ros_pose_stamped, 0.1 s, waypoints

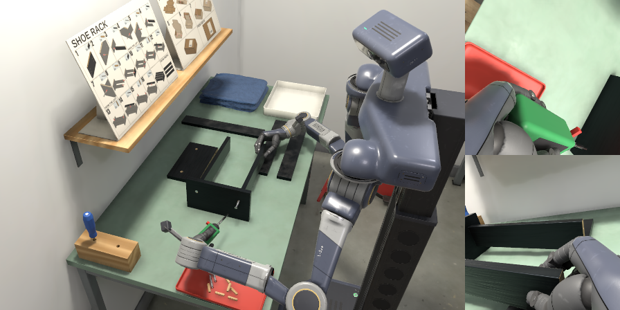R 423 -301 57, 12 83 -54, 97 1 23, 8, tips 19 36 123, 21 61 126, 6 58 126, -13 55 122, -27 56 108. L 462 236 124, -16 -95 -26, -44 -17 88, 35, tips 16 -24 124, 23 -74 125, 5 -74 125, -12 -67 122, -28 -68 109. Base. Camera 138 1000 1093, 24 -75 -62, -95 -31 0
right_pose: {position: {x: 0.4234, y: -0.3006, z: 0.0565}, orientation: {x: -0.576, y: -0.662, z: -0.402, w: 0.260}}
right_gripper: {position: 0.0084}
right_thumb: {thumb_x: 0.0194, thumb_y: 0.0359, thumb_z: 0.1234}
right_index: {index_x: 0.0212, index_y: 0.0607, index_z: 0.1259}
right_middle: {middle_x: 0.0063, middle_y: 0.0579, middle_z: 0.1256}
right_ring: {ring_x: -0.0134, ring_y: 0.0547, ring_z: 0.1215}
right_little: {little_x: -0.0266, little_y: 0.0556, little_z: 0.1080}
left_pose: {position: {x: 0.4624, y: 0.2361, z: 0.1245}, orientation: {x: 0.763, y: -0.226, z: 0.076, w: 0.602}}
left_gripper: {position: 0.0353}
left_thumb: {thumb_x: 0.0161, thumb_y: -0.0237, thumb_z: 0.1238}
left_index: {index_x: 0.0233, index_y: -0.0735, index_z: 0.1255}
left_middle: {middle_x: 0.0046, middle_y: -0.0743, middle_z: 0.1254}
left_ring: {ring_x: -0.0124, ring_y: -0.0666, ring_z: 0.1218}
left_little: {little_x: -0.0280, little_y: -0.0682, little_z: 0.1094}
base: {forward: 0.0000, left: 0.0000, turn_left: 0.000}

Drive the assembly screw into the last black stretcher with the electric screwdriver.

right_pose: {position: {x: 0.4234, y: -0.3010, z: 0.0551}, orientation: {x: -0.577, y: -0.662, z: -0.402, w: 0.260}}
right_gripper: {position: 0.0000}
right_thumb: {thumb_x: 0.0185, thumb_y: 0.0810, thumb_z: 0.0954}
right_index: {index_x: 0.0192, index_y: 0.0316, index_z: 0.1118}
right_middle: {middle_x: 0.0052, middle_y: 0.0419, middle_z: 0.1168}
right_ring: {ring_x: -0.0119, ring_y: 0.0483, ring_z: 0.1183}
left_pose: {position: {x: 0.4301, y: 0.2218, z: 0.1027}, orientation: {x: 0.724, y: -0.118, z: 0.087, w: 0.674}}
left_gripper: {position: 0.0206}
left_thumb: {thumb_x: 0.0224, thumb_y: -0.0697, thumb_z: 0.1008}
left_index: {index_x: 0.0203, index_y: -0.0415, index_z: 0.1143}
left_middle: {middle_x: 0.0046, middle_y: -0.0551, middle_z: 0.1190}
left_little: {little_x: -0.0279, little_y: -0.0681, little_z: 0.1094}
base: {forward: -0.0003, left: 0.0005, turn_left: 0.000}
